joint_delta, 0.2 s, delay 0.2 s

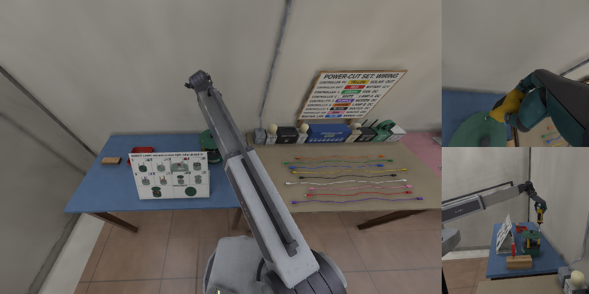R joints -39 104 256 -29 -80 53, 718 443 389, 0 2 -100, 97 -25 0, 36, tips 13 19 122, 22 70 123, 4 69 123, -8 28 64, -17 31 56. Torso joints 717. Base. Camera 28 192 893, 62 17 -77, 27 -96 0

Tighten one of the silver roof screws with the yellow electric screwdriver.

R500499500500500501485t505542482i499477493m501476490r500500500l501500500 B500500500
